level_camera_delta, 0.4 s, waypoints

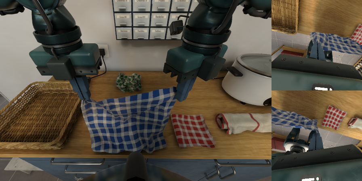R 114 201 206, 0 100 0, 87 0 49, 0. L -131 204 212, 0 100 0, 100 0 1, 1. Base. Head 0 42. Camera 1357, 0 67 74, 100 0 0

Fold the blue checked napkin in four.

R500524531501501500499 L500524530500501500499 B500500500
